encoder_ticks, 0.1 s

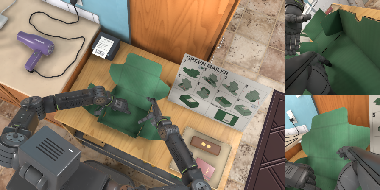R joints 40 54 -71 101 85 -15 41, 487 -97 885, -12 82 -56, 99 9 -8, 81, tips 13 -26 94, 17 105 94, 3 105 95, -10 106 92, -25 101 75. L joints 38 27 -65 88 61 -49 -37, 467 10 792, 11 0 -99, -15 99 -1, 57, tips 13 10 103, 13 -84 105, 5 -37 62, -8 -34 55, -18 -33 50. Torso joints 773. Base. Camera 86 -252 2230, 33 13 -94, 41 -91 2
2499,2658,1239,3193,3019,1881,2511,81,13,-26,94,17,105,94,3,105,95,-10,106,92,-25,101,75,2479,2354,1305,3051,2747,1485,1623,57,13,10,103,13,-84,105,5,-37,62,-8,-34,55,-18,-33,50,773,0,0,2048

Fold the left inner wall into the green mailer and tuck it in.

2480,2650,1235,3178,3040,1897,2473,81,13,-26,94,17,104,94,3,105,95,-10,106,92,-25,101,75,2474,2348,1299,3031,2748,1490,1613,42,16,6,103,15,-75,107,5,-37,61,-8,-34,55,-18,-33,50,772,0,0,2048
